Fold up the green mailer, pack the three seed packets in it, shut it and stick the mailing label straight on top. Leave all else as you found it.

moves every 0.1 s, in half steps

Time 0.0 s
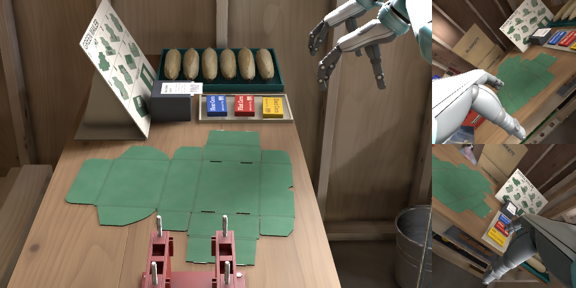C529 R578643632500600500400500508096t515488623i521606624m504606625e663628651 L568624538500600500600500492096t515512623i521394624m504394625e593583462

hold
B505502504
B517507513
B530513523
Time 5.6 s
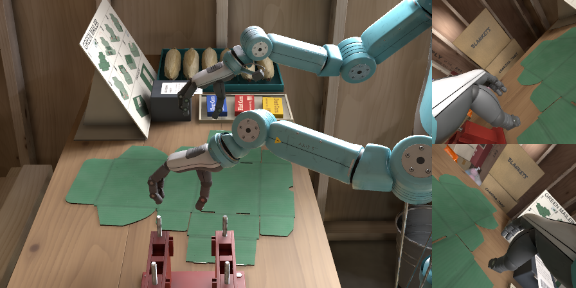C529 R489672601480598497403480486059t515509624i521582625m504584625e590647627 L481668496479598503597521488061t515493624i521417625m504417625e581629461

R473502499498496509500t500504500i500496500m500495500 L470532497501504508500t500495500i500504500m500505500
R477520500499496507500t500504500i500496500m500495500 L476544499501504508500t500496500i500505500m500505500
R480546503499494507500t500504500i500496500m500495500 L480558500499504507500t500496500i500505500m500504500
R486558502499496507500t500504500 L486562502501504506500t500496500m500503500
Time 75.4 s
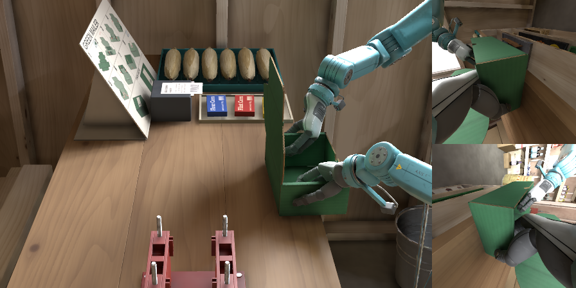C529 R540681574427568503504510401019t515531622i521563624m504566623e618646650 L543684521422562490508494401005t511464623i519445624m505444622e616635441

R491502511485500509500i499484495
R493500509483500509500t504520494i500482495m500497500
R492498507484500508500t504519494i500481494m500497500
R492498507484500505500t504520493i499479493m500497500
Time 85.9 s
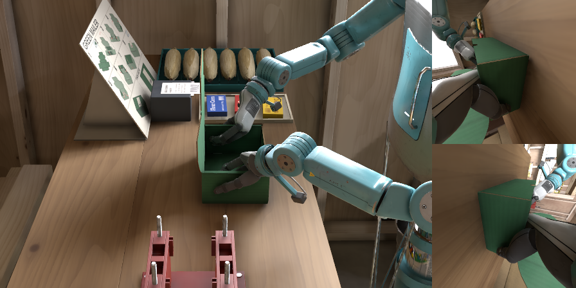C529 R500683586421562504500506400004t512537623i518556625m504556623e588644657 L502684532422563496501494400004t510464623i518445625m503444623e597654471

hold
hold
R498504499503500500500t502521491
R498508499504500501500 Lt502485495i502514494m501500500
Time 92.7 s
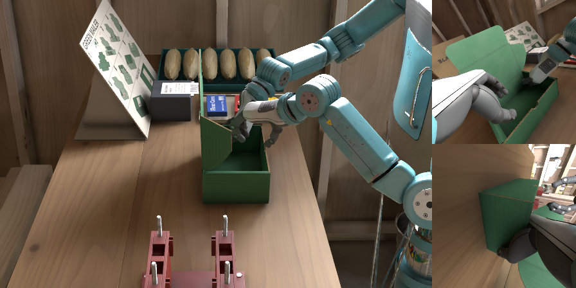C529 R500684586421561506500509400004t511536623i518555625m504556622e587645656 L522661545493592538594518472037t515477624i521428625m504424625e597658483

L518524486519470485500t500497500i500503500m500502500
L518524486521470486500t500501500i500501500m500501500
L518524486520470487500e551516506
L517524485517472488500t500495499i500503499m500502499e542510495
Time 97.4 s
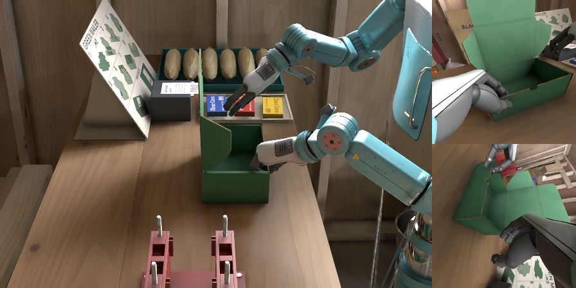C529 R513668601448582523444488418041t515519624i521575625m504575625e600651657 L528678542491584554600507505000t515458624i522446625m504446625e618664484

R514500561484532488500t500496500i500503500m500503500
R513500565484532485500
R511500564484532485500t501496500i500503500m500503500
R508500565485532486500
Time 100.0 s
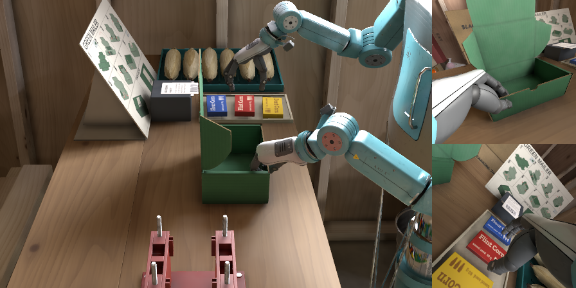C529 R521675649501600500400501503068t515505624i521588625m504588625e612651663 L528678542491584554600507505000t515458624i522446625m504446625e618664485

hold
R500524500t500501500i500499500m500499500
R498546499i499500500m501500500
R498552499500502500500t500505500i500497500m501499500
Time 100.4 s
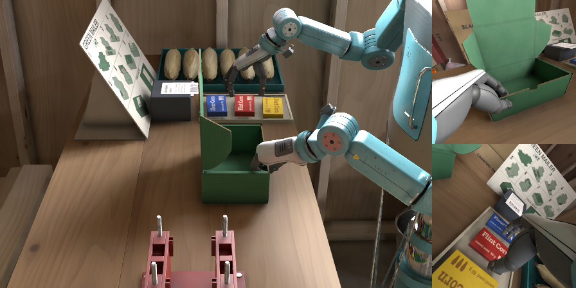C529 R521681649501600500400501503067t515506624i521588625m504588625e613652662 L528678542491584554600507506000t515458624i522446625m504446625e618664485

R498546499t500503500i500498500m500498500
R500536500t500504500i500498500
R500526500t500502500i500498500m500498500
R500514500t500502500m500499500
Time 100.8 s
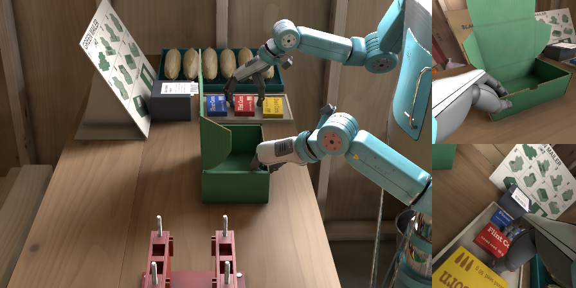C529 R521688649501600500400501504061t515510624i521585625m504586625e615654660 L528678542491584554600507505000t515458624i522446625m504446625e618664485

R500506500t500507500i500495500m500498500
R498502499t501512499i500492500m500496500
R498502499t501511499i500492500m500495500
R497502500t501513498i500490499m500495499
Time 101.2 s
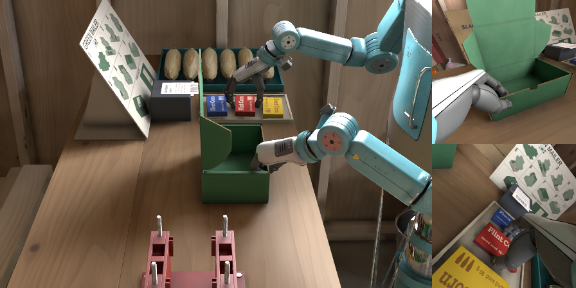C529 R521688649501600500400501504052t515515624i521582626m504583625e615654660 L528678542491584554600507505000t515458624i522446625m504446625e618664485

R497500500t501513498
R497500500t500515498i499488499m500494500
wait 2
Rt501515498i500490499
R500498500t501514498i500491499m500496499
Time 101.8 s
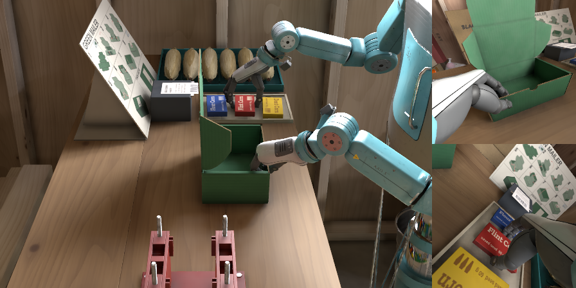C529 R520688649501600500400501504051t515515624i521580626m504581625e614654660 L528678542491584554600507505000t515458624i522446625m504446625e618664485

R500476500t501513498
R499452494
R496432472499498502500
R494426445t501513499i500492499
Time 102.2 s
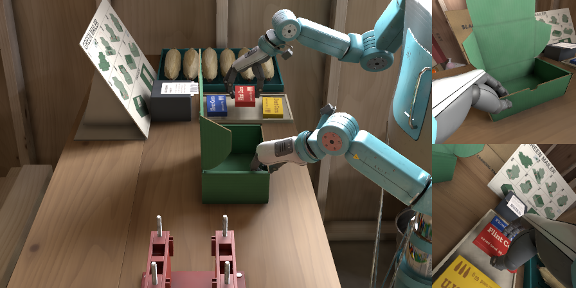C529 R520679647500600500400500504051t515515624i521580626m504581625e612653661 L528678542491584554600507506000t515458624i522446625m504446625e618664484

R493432421500496500500
R491446407
R489466396500496500500
R489484390500496500500
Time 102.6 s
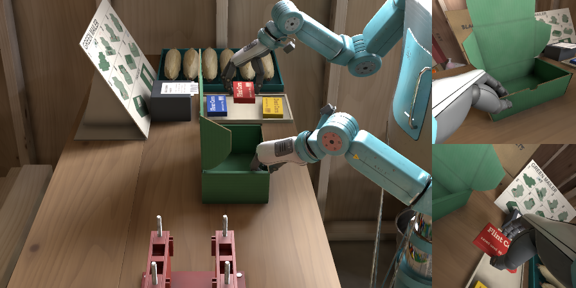C529 R518668625500600500400500501051t515515624i521581625m504581625e601654654 L528678542491584554600507506000t515458624i522446625m504446625e618664485

R489494390500496500500
R489496390498496499500 Lt503476489i498516493m500511494
R490498389498496499500
R493498388500496500500
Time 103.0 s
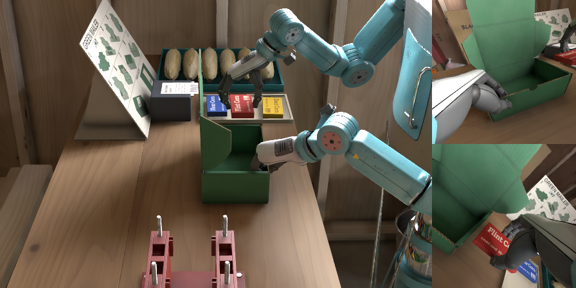C529 R516667601500600500400500498051t515515624i521581625m504581625e592655640 L528678542491584554600507505000t515458624i519446625m502446625e618664485

R493498388500494500500e462496441
R493500388e454482462
R493500391499496502500e445470473
R493502391e442462470
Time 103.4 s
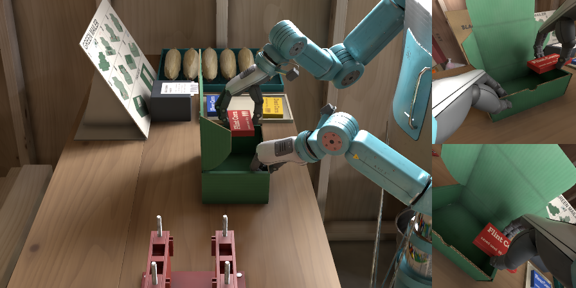C529 R514667578500600500400500495051t515515624i521581625m504581625e582652630 L528678542491584554600508505000t514458624i519446625m502446625e618664484

R490510391e449466455
R488522397e469480438
R491546427
R493568460
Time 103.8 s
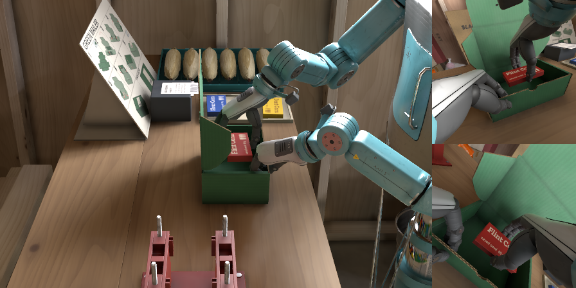C529 R512674559500600500400500495051t515515624i521581625m504581625e576648619 L528678542491584554600508505000t514458624i519446625m502446625e618664484

R497578485
R499572494
R500556500 Lt503476489m503512494
R500538503
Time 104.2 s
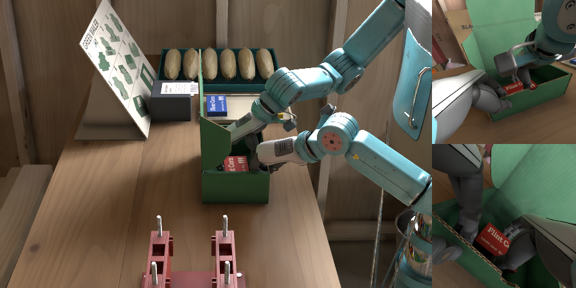C529 R512688558500600500400500495051t515515624i521581625m504581625e580651618 L528678542491584554600507505000t515458624i519446625m505446625e618664484

R500520503
Lt502476489m499511494
hold
hold
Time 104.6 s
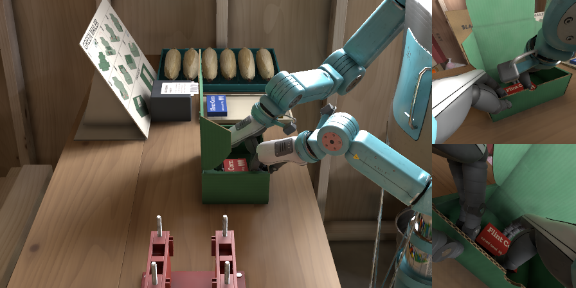C529 R512689558500600500400500495051t515515624i521581625m504581625e580651618 L528678542491584554600507505000t514458624i519446625m503446625e618664484

R500502500501500498500t501506500i500496500m500498500
Rt499500500i500499500m500499500
Rt500499500i500501500m500501500
Rt500499500i500502500m500502500
Rt500499500i500502500m500502500
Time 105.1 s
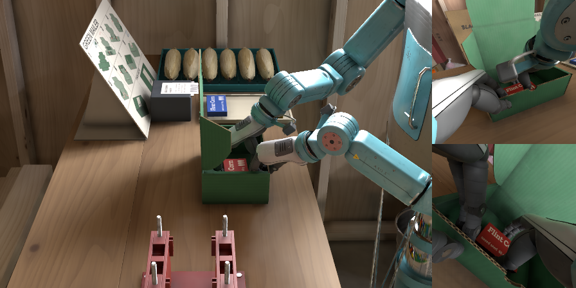C529 R512689558500600500400500495056t515512625i521583626m504583625e580651618 L528678542491584554600507505000t514458624i518446625m503446625e618664484

Rt500499500
R500498500t500496500i500503500m500504500
R500496500i500502500
R500480500t500495500i500503500m500503500
R500456500t500497500m500501500
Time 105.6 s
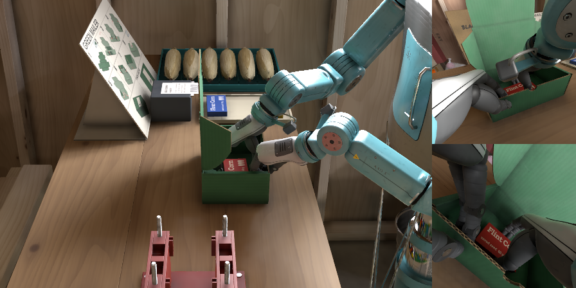C529 R512688558500600500400500495063t515509625i521585626m504587625e580651618 L528678542491584554600507505000t514458624i518446625m503446625e618664484

R500432503e479484504
R502410507e472478506
R507416530t500498500i500501500m500501500
R511442567e490488558
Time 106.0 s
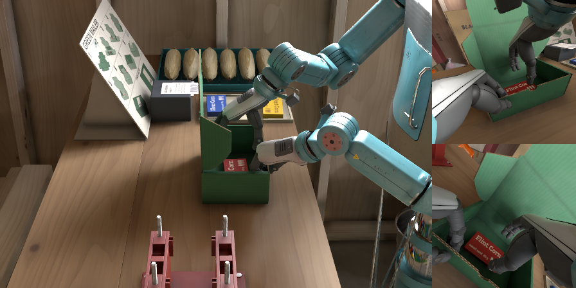C529 R513671561500600500400500495066t515507625i521587626m504587625e576648620 L528678542491584554600507505000t514458624i518446625m503446625e618664484

R512470595t500499500e500490591
R509488606e513494598
R506500606501502498500i500501500e526498591
R504502606500504500500
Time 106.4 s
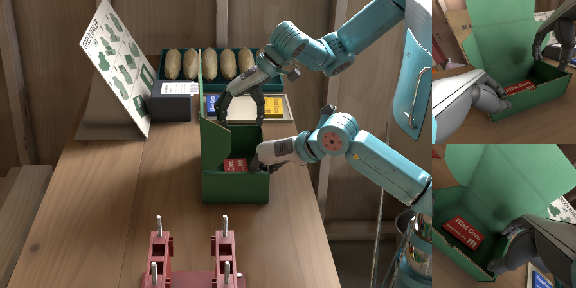C529 R515667579500600500400500495067t515506625i521587626m504588625e578647639 L528678542491584554600507505000t514458624i518446625m503446625e618664484

R505500608500506500500
R508500607501506498500
R519500603501506498500
R535502598
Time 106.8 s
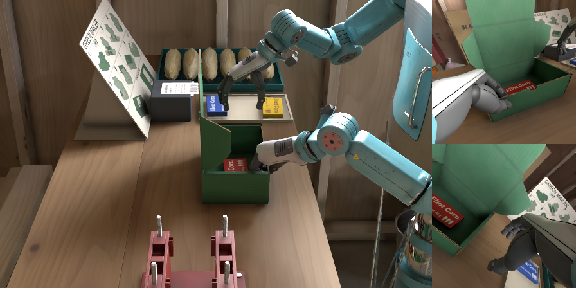C529 R517667605500600500400500499067t515506625i521588626m504588625e587645656 L528678542491584554600507505000t514458624i518446625m503446625e618664484

R549502596500504500500t500499500m500501500
R555504593500504500500
R557508590500504500500e580456582
R553516592501504498500
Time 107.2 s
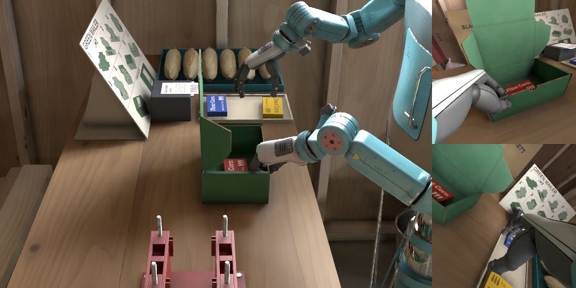C529 R529668625499600500400499502068t515505625i521588626m504589625e604639674 L528678542491584554600507505000t514458624i518446625m503446625e618664484

R548524588500504497500
R545532583498504499500
R537532569500504500500
R526524548
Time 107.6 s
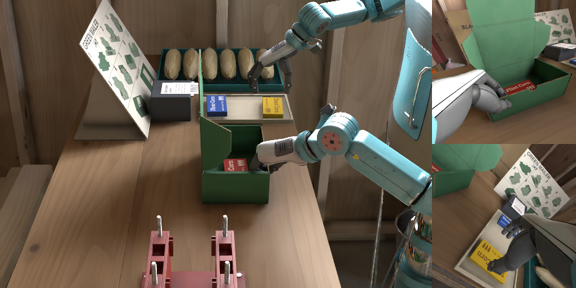C529 R538674642500600499400500505068t515505625i521588626m504589625e621625687 L528678542491584554600507505000t514458624i518446625m503446625e618664484

R515514527 Lt502477489
R506506512
R500502503
hold
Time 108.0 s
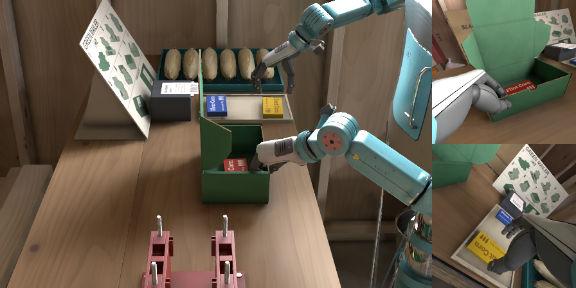C529 R540676646500600500400500505068t515505625i521588626m504589625e623622689 L528678542491584554600507505000t514458624i518446625m503446625e618664484

hold
R502524501t500501500i500499500m500499500
R500544503500502500500t501505500i499497500m500498500
R500550503t501500500i499500500m500499500
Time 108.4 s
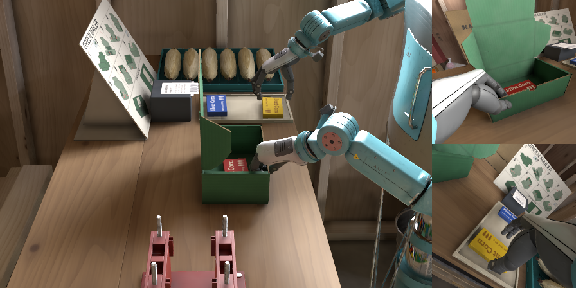C529 R540680646500600500400500506066t515506625i521587626m504588625e624624687 L528678542491584554600507505000t514458624i518446625m503446625e618664484

R499542502t500504500i500497500m500498500
R502532501t500501500i500499500m500498500
R500522500t500503500i500498500m500499500
R500512500t500499500i500500499m500499500
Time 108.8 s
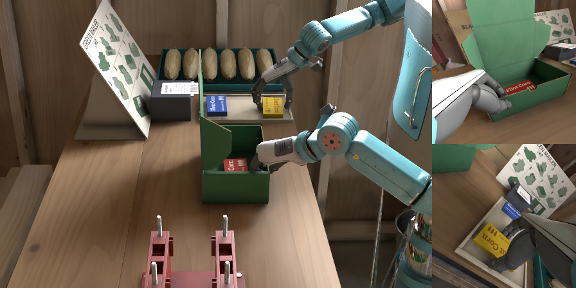C529 R540688646500600500400500506061t515510625i521585626m504586625e625628685 L528678542491584554600507505000t514458624i518446625m503446625e618664484

Rt500499500i501500500
Ri500501500 L500502500
Rt499501500i500498500m500497500
R500502500t500502500i500496500m500499500
Rt500508500i500493500m500498500
Rt501513499i500491500m500496500
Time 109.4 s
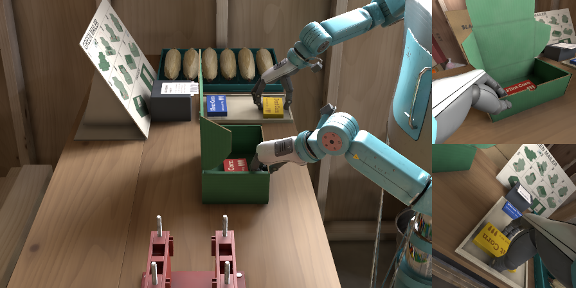C529 R540688646500600500400500506056t515512625i521582625m504584625e625629685 L528678542491584554600507505000t514458624i518446625m503446625e618664484

Rt500509499i500494500
Rt500510498i500492499m500496499
R500502500t500511498i499491499
Rt501512498i499490499
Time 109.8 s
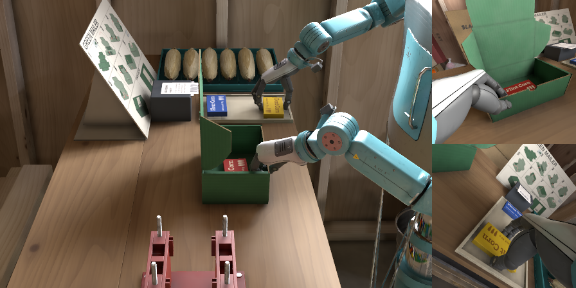C529 R540688646500600500400500506052t515514624i521580625m504581625e625629685 L528678542491584554600507505000t514458624i518446625m503446625e618664484

Rt501516498i499488499m500494499
Lt501477490
hold
Rt501514499i500489499
hold
R500496500t501513499i500491499m500496500
R500478500
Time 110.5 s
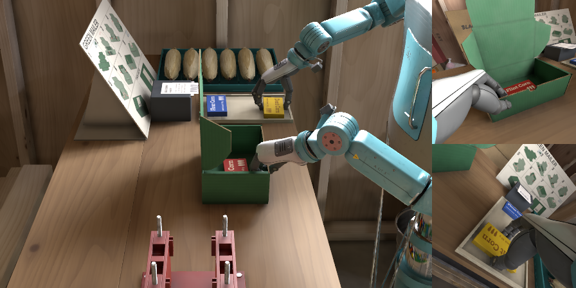C529 R541688646500600500400500506051t515514625i521580625m504581625e625629685 L528678542491584554600507505000t513459624i518447625m503446625e618664485

R496456495t501512499
R486436476500498500500
R471428455500496500500i500492499m500497499
R460434437
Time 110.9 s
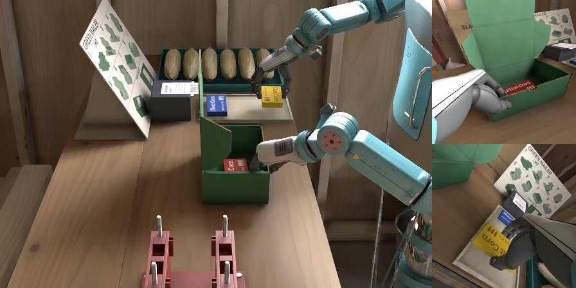C529 R538676641500600500400500505051t515514625i521580625m504581625e620628685 L528678542491584554600507506000t513459624i518447625m503446625e618664485

R455448425500496500500
R449464415500496500500
R446478413500496500500
R442488412500496500500
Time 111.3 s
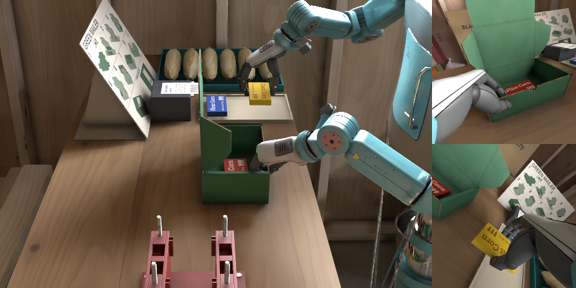C529 R527668624500600500400500502052t515514625i521580625m504581625e602639673 L528678542491584554600507506000t513459624i518447625m503446625e618664485

R440494411500496500500
R449498405500496500500
R462498402499494502500
R477500399499494502500
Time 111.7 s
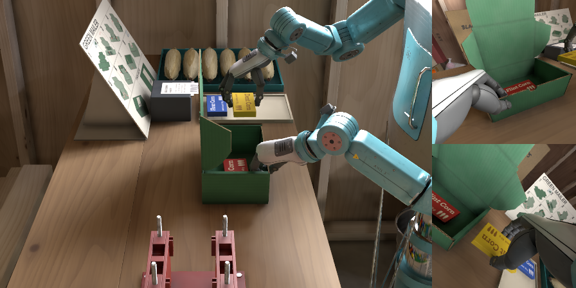C529 R516667604501600500400501499052t515514625i521580625m504581625e587645656 L528678542491584554600507506000t513459624i518447625m503446625e618664485

R489500396500496500500
R496500394500496500500t502513498i499491499
R496500394499496502500e465500425
R494500394499496502500
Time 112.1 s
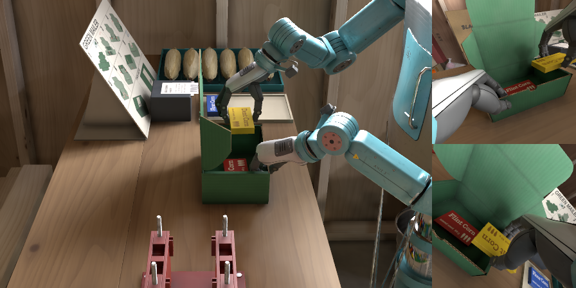C529 R515667582501600500400501496051t516514624i521580625m504581625e578646639 L528678542491584554600507506000t513459624i518447625m503446625e618664485

R493502398
R493510408
R493520424
R492532448
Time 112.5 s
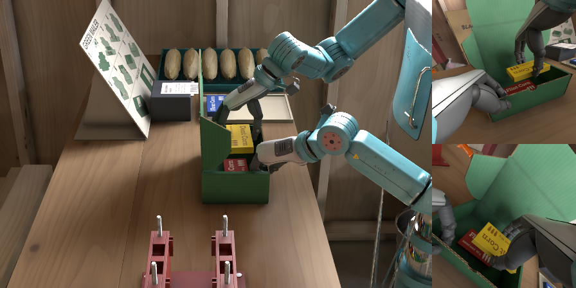C529 R513669562501600500400501495051t516514624i521580625m504581625e573646623 L528678542491584554600507506000t513459624i518447625m503446625e618664485

R493544470
R498556486
R499560494
R500550500
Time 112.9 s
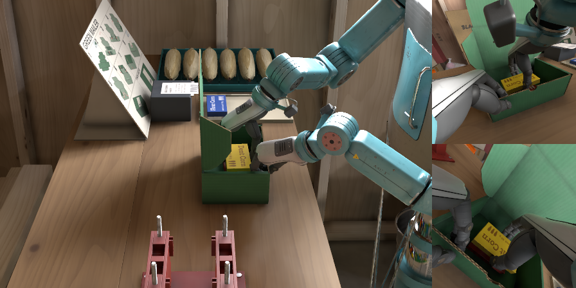C529 R512680558500600500400500495051t516514624i521580625m504581625e576648619 L528678542491584554600507506000t513459624i518447625m503446625e618664485

R500534500t500512499i500491499
R500518500
hold
hold
Rt500510499i500494499
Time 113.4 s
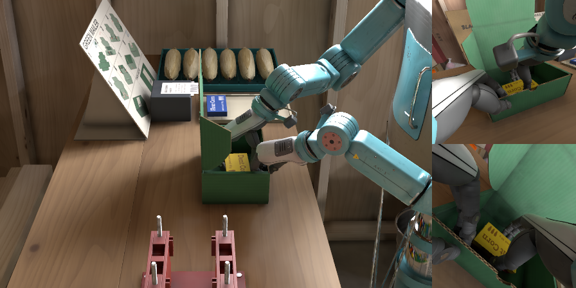C529 R512685558500600500400500495053t515513625i521580625m504581625e577649620 L528678542491584554600507505000t513459624i518447625m503446625e618664485

Rt500503500i500498500m500499500
Rt500499500i500501500m500501500
Rt500499500i500501500m500502500
Rt500498500i500502500m500502500
Rm500502500
R500498500t500497500i500503500m500502500
R500496500t500497500i500503500m500502500
R500490500m500502500
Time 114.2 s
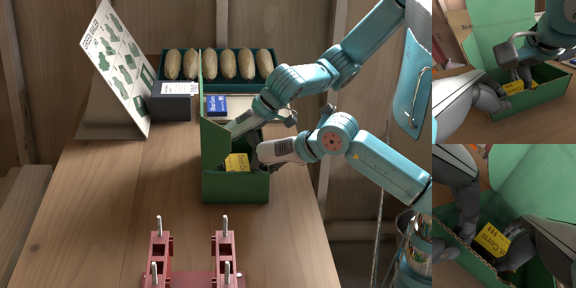C529 R512685558500600500400500494060t515509625i521584625m504584625e577649620 L528678542491584554600507505000t513459624i518447625m503446625e618664485

R499470502t500498500i500503500m500503500e486490505
R499448502i500502500
R502436504 Li501517492m502510495
R506436512t500498500i500501500
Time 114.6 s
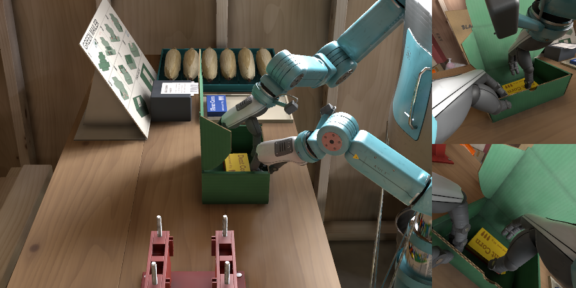C529 R512677559500600500400500495064t515508625i521586625m504587625e574647620 L528678542491584554600507505000t513459624i519447625m503446625e618664485

R509452535 Li500515493
R509468560i500501500m501501500 Li498513494m500511494
R510484586502496501500i500501500
R508492597503490502500m500501500
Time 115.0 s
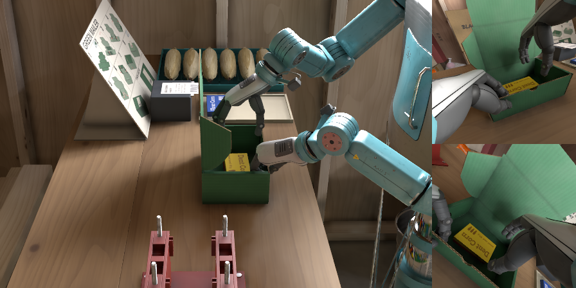C529 R514668568500600500400500494066t515506625i521587625m504587625e575647630 L528678542491584554600507506000t515459624i522447625m504446625e618664484

R510498589504478505500e528496598
R508500572503468510500e529488596
R506502558503466510500
R505502549503466510500i500499500
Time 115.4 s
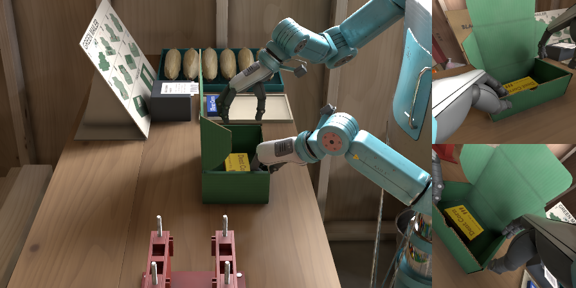C529 R516667587493600501404494473067t515506625i521588625m504588625e582645649 L528678542491584554600507506000t515459624i522447625m504446625e618664484

R504502544504464511500
R504500541504464511500
R501500541504464511500
R501500544501464511500
